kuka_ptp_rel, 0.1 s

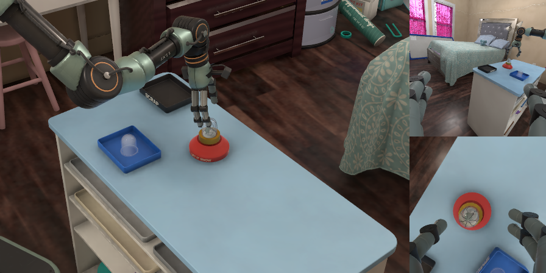R joints 9 41 81 30 -87 159, 468 -544 151, 7 -19 -98, -96 -26 -1, 87, tips 0 -53 146, 12 51 146, -12 51 146. L joints 13 37 47 124 -91 -17, 495 356 224, 39 -92 -7, -91 -40 9, 126, tips 0 75 145, 12 -74 147, -12 -74 147. Torso joints 776. Base. Camera -797 -1260 1201, 68 39 -62, 50 -86 1

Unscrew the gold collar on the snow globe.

R: PTP_REL {A1 2.37, A2 -0.37, A3 -3.19, A4 1.56, A5 -1.05, A6 0.32}
R: GRIP(74.5)
R: SET_thumb({thumb_x 0.0, thumb_y 11.3, thumb_z 0.0})
R: SET_index({index_x 0.0, index_y -8.4, index_z 0.0})
R: SET_middle({middle_x 0.0, middle_y -8.4, middle_z 0.0})
L: PTP_REL {A1 -0.07, A2 0.03, A3 0.07, A4 0.06, A5 0.01, A6 0.00}
